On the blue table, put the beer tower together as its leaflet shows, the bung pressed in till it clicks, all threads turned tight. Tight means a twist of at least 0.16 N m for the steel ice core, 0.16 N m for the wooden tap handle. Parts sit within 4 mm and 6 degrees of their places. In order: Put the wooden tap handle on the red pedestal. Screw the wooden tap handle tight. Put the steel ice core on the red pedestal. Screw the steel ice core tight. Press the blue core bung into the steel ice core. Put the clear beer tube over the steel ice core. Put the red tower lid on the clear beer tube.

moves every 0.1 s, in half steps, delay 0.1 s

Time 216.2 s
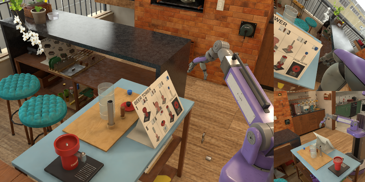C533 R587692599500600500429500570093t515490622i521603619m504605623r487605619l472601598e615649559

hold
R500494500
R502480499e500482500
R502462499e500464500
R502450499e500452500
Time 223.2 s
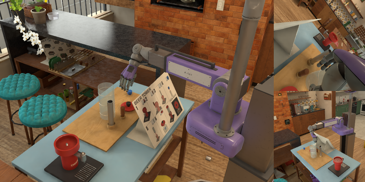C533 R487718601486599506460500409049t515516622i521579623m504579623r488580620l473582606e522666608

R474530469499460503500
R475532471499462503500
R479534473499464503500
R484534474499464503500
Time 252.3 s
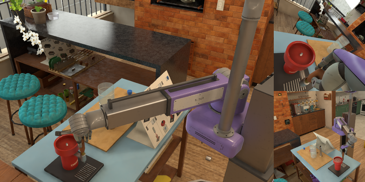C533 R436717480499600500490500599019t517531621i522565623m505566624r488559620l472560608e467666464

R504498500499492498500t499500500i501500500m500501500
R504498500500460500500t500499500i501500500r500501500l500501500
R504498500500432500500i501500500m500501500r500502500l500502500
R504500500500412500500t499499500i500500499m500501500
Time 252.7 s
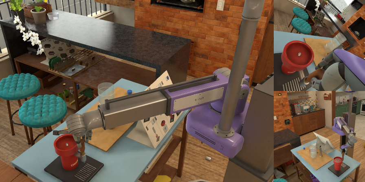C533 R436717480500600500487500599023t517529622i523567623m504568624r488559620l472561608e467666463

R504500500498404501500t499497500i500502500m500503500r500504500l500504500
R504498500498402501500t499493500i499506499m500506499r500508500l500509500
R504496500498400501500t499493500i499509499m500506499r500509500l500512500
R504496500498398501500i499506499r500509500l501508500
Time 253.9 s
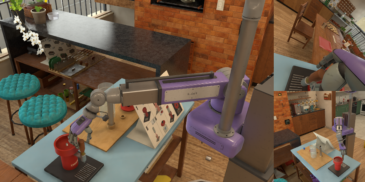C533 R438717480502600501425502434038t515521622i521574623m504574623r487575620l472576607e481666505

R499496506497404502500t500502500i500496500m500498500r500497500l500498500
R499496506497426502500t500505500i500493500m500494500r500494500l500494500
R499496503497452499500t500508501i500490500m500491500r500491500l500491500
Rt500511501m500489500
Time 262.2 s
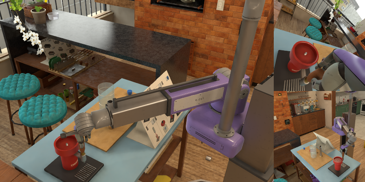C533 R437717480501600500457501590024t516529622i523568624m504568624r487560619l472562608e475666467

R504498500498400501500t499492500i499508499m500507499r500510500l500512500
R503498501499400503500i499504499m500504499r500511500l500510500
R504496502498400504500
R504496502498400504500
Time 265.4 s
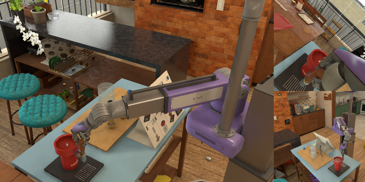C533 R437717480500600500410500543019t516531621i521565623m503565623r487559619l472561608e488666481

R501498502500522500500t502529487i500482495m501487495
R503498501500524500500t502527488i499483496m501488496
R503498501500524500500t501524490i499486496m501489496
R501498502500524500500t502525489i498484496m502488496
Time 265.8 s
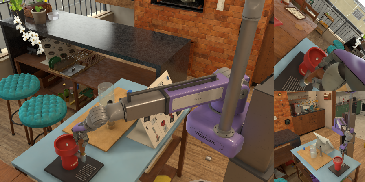C533 R437717480499600500419500559019t515532622i522565623m503566624r487559619l472561608e486666477

R502498503499522498500t502525489
R504498502499522498500t503529487i499483495m501486495
R504498502500524500500t504532484i499481494m500485494
R504498502500524500500t505533483i499480493m500484493
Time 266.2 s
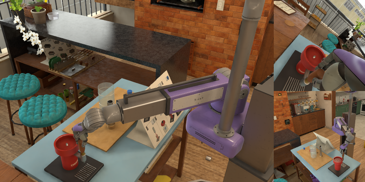C533 R436717480500600500430500571019t514532622i522565623m504566624r487559619l472561608e483666473

R504498502500522500500
R504498502500524500500
R502498503499524498500
R502498503499524498500
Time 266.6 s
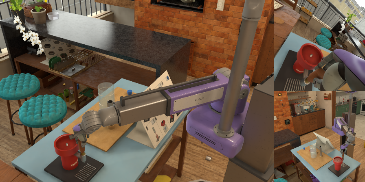C533 R436717479499600500444500583018t513532621i524564623m503566624r487559619l472561608e480666470

R502498503502524499500
R504498502502522499500t509532483i496481494m502483493
R505498504499518498500
R505496504499512498500
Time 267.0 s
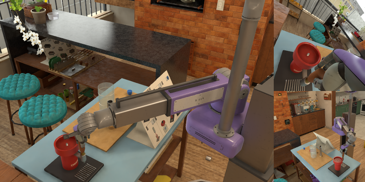C533 R436717479500600500457500591018t512532621i523564623m503567624r487559619l472561608e475666467

R505498504500508500500
R505498504500508500500t511532483
R505498504499510498500
R503498501500498500500
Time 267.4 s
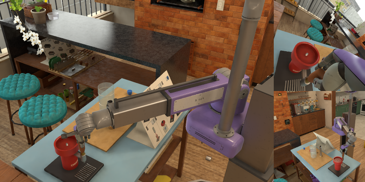C533 R436717479500600500463500593018t512532621i523564623m503567624r487559619l472561608e474666466

hold
hold
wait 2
Rt511532483i498480493
R503498501500498500500t507520492i498488497m501489496
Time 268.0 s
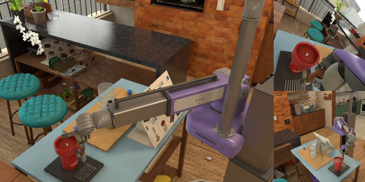C533 R436717479499600500461499592018t513532621i522564623m503567624r487559619l472561608e474666466

R503498501500492500500t501504499i499498500m500498500
R503498501500478500500t499500500i500501500m500501500r500501500l500501500
R501498502500452500500t499499500
R504498502500432500500i500500499m500501499r500502500l500502500
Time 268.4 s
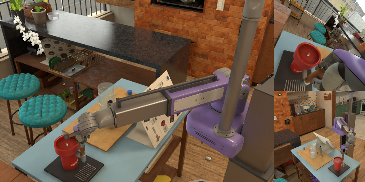C533 R436717479499600501450499586022t515531622i523566623m503569624r487559619l472561608e476666467

R504498502498426501500t499499500i500502500r500502500l500502500
R503498501498426501500t499497499i500504499m500504499r500505500l500505500
R501498502500426500500t499491499i499509499m501506499r500510500l500509500
R502498503498432501500t500490500i499509500m501506500r500512500l500512500
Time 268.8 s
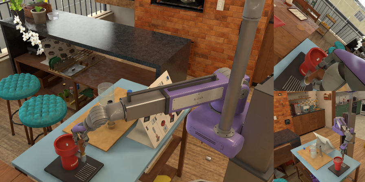C533 R436717479500600500412500548027t514528621i523569624m503571623r487563619l472565608e486666477

R502498503499446503500t501493501i499505499m501503500
R501496502499464503500t501498501i499501499r500505500l500506500
R501496502498482501500i499498499m500499500
R501498502
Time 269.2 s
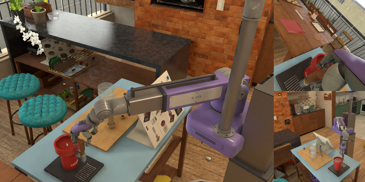C533 R436717479499600500401499515040t514520622i521575623m504575623r487574619l472576608e489666486

Ri500499500
hold
R502498503500502500500t501503500i500498500m500497500r500498500l501497500
R505498504500504500500t500507500i500495500m500493500r500494500l501493500
R505498504499506498500t500510500i500491500m500490500r500491500l500490500
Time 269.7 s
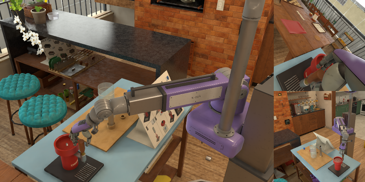C533 R436717480499600500401499515037t515521622i521574623m504574623r487574619l472576608e489666487

R504498502499510498500t500511500i500490500m500489500r500489500l500489500
R501498502500514500500t500510500i500489499m500494500r500489500l500494500
R501498502500518500500t501509497i500495499m500497498r500496500
R503500501500520500500t503522490i499489497m501493496
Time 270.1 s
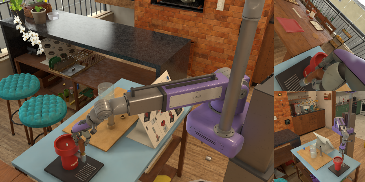C533 R437717480500600500402500522022t514529623i521566623m504566624r487562619l473564608e489666486

R503500501500522500500t505530484i499485495m501491495
R501498502500524500500t504523489i499487496m500492496
R501498502500524500500t506525489i499485496m500490496
R501496502502522499500t507528487i498484495m500488496
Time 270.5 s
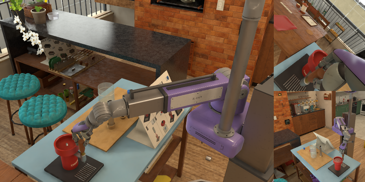C533 R437717480500600499407500537020t512532621i522566623m504567623r487562619l473564608e488666482

R502496503502522499500t509531484i498482494m501488495
R502496503500522500500
R502496503500516500500t511531484
R501498502500496500500
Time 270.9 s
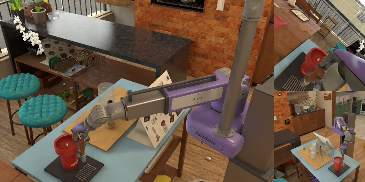C533 R437717480500600500415500552019t510532621i522565622m504567623r487562619l473564608e486666478

hold
Rt513531484m500487495
hold
hold
Rt510523490i499487496m501491497
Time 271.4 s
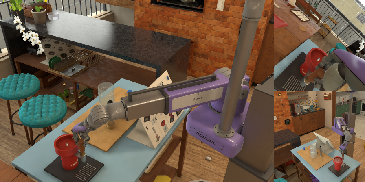C533 R437717480500600500414500550019t511532621i522565622m503567623r487562619l473564608e487667478

Rt503507498i500496499m501498499
Rt500499500i500501500m500501500
Rm500501500r500501500l500501500
Ri499501500m500501500r500502500l500502500
Rt500500499i500501500m500501500r500502500l500502500
Rt500498499i500503500m500503500r500504500l500504500
Rt502492500i500509500m500507500r500509500l500509500
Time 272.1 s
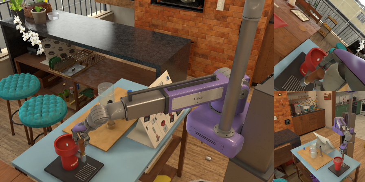C533 R437717480500600500414500551024t510529621i522568623m504569623r487564619l473566608e486666479

Rt504487500i499512500m500510500r500511500l500511500
Rt504488501i499512500m500511500r500512500l500512499
Rm500506500r500509500l500508499
Ri500503500l500505499
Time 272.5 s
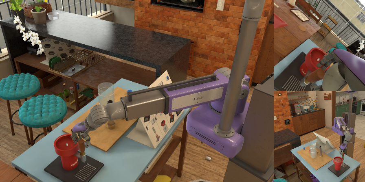C533 R437717480500600500414500551048t514517621i521581623m503580623r487576619l473578607e486666478

Rt501499501i500499500m501499500
hold
R503492501i500498500
R503472501
R501454506500498500500t500498500i500501500m500502500r500503500l500502499
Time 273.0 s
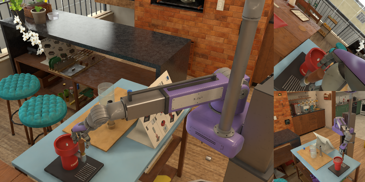C533 R437717480500600500414500551050t515515622i521581623m504580623r487580619l473581606e486666478

R502446518500492500500i500502500m500503500l500503499
R502446534500486500500
R504454561500478500500
R506462586500472500500t500499500
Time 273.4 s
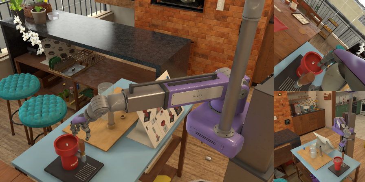C533 R437706483500600500411500546054t515513622i521582623m504582623r487582619l473584606e487657483

R509470598500470500500
R512476603500470500500
R516482603500470500500
R519484603500470500500
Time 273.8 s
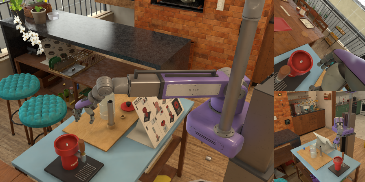C533 R438700503500600500403500525055t515513622i521582623m504583623r487582619l473584606e491652505

R522486601500470500500
R527490601500470500500
R531494600500470500500
R534496601500470500500
